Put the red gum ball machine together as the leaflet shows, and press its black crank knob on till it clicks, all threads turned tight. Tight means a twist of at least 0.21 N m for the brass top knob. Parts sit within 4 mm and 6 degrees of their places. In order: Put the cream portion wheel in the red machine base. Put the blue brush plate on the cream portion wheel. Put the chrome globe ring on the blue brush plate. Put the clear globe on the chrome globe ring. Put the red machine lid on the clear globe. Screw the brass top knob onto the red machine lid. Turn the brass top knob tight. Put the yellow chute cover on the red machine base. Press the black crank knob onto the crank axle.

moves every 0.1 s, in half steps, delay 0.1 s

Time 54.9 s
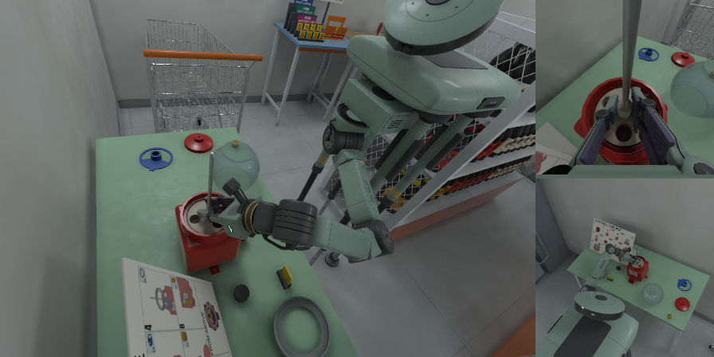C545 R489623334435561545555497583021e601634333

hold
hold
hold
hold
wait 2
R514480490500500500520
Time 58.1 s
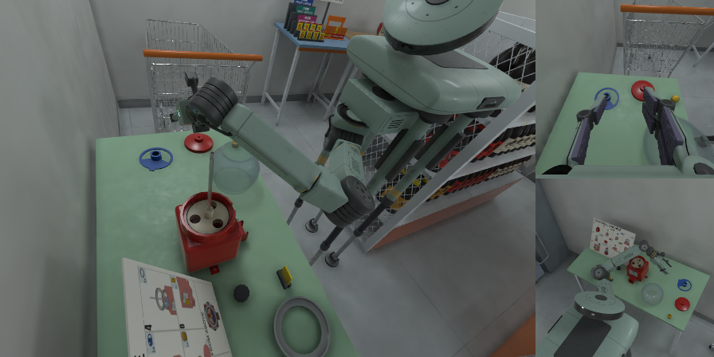C545 R462605395462565566587499550058e567601336

R432594532499480502500e475518505
R436594530499480502500
R439598525499478502500
R443598523500480500500
R449592517500482500500
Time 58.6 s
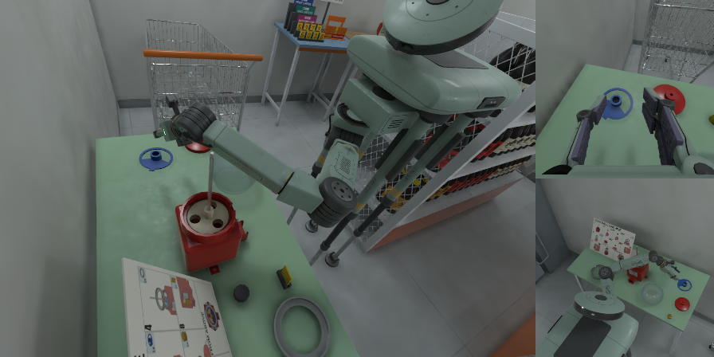C545 R445629404452565559577500564058e559606338

R455584514499486502500
R467566510499490502500
R480544506
R491522504
hold
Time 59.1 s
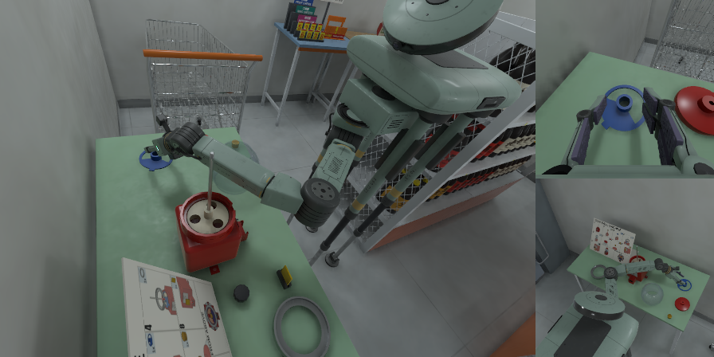C545 R435647408446565554571500571058e552611340

hold
hold
hold
R494516506500498500494
R488532511
R485542516
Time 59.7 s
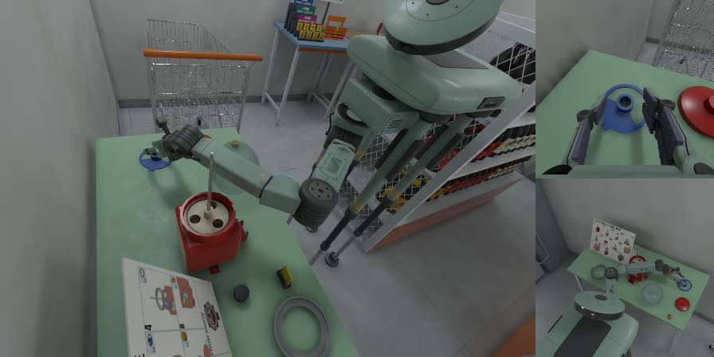C545 R434650409446565553570500572056e551611341

R483540515
R487532513502500501500
R490524508
R495512504
hold
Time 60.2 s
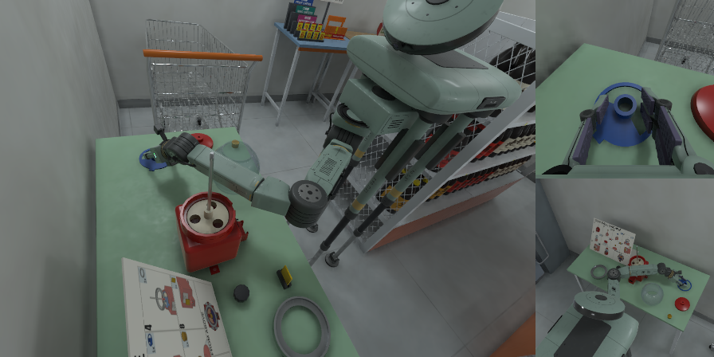C545 R431659412445564554570500572052e548616343

hold
R500500500500500500474
hold
hold
hold
hold
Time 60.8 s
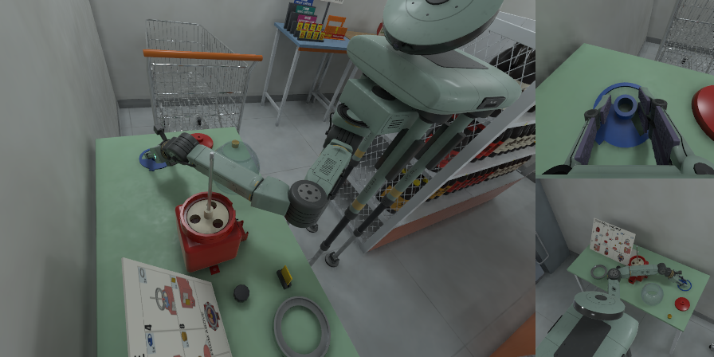C545 R431659412445564553570500572039e547616343

hold
hold
hold
hold
hold
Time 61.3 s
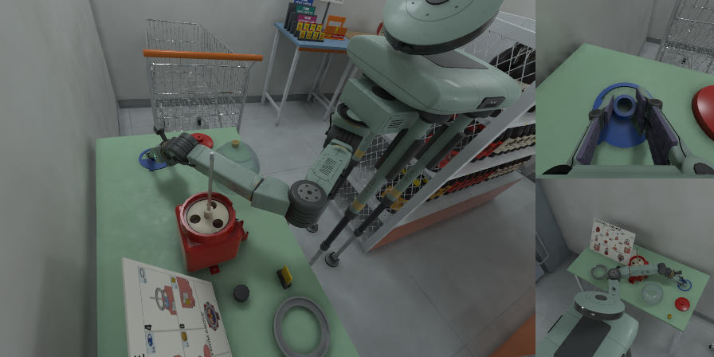C545 R431659412445564553570500572034e547616343

R501474498500494500500
R504446493500486500500
R512416481498474499500
R519402470499466497500
R527396458499462497500
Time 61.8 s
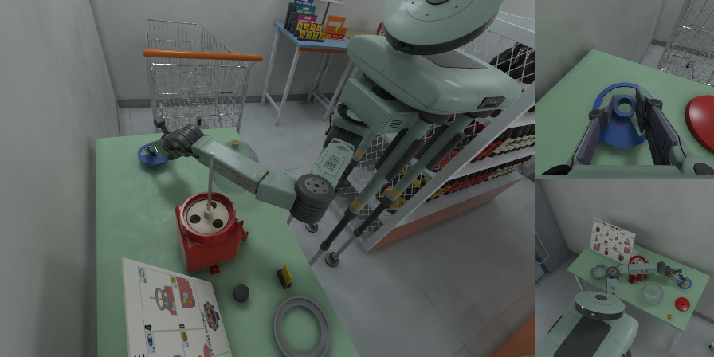C545 R432649411440565548563500578034e550606342

R533398452499462497500e560398503
R537402450499462497500e557440496
R538402448499462497500e550478489
R540404445498462499500e543500485
R542404442500462500500e538498489
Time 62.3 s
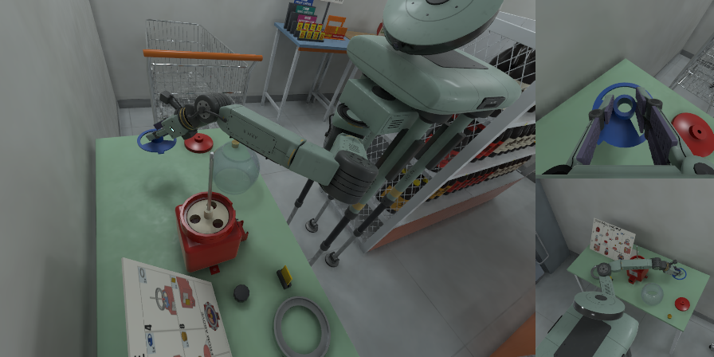C545 R440623399429566525533500594034e564586341

R543406440501460498500e533492493
R545408441499460497500e525490497
R546412439499458497500e522488500
R549416439500458500500e513490501
R547420438500458500500e515482502
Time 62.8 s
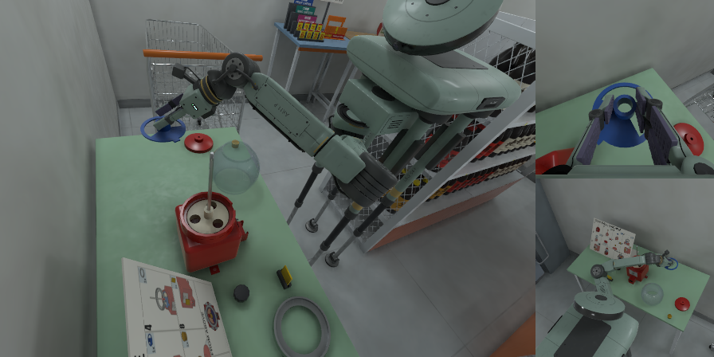C545 R452599384426567499498500600034e572584340

R550424437500458500500e510484504
R549432439499460497500e500490504
R548436436500458500500e500492504
R548440436500458500500e511476509
R551446435500458500500
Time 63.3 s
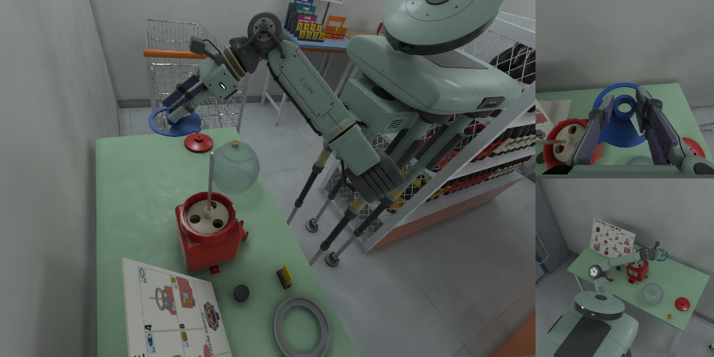C545 R465580368431567473463500593034e575581341

R550452437498458499500
R548460436498460499500
R545466436497460501500
R546470435499458502500
R547480438499458502500
